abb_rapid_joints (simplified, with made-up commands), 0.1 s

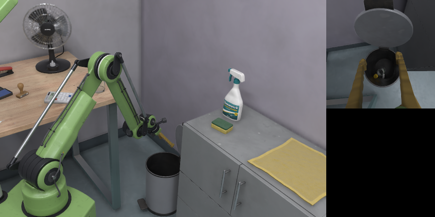R joints 17 50 155 -11 54 -162, 817 -281 537, 50 -32 -81, -53 -85 1, 92. Torso joints 22. Camera -816 -789 1796, 81 27 -52, 33 -94 3
MoveAbsJ [17.2,49.9,154.8,-10.7,54.4,-161.9], v10, fine, tool0;
g_MoveTo 91.6;
Set_torso [21.6];

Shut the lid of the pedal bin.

MoveAbsJ [18.4,45.7,147.6,-10.8,57.2,-159.8], v300, fine, tool0;
g_MoveTo 92.0;
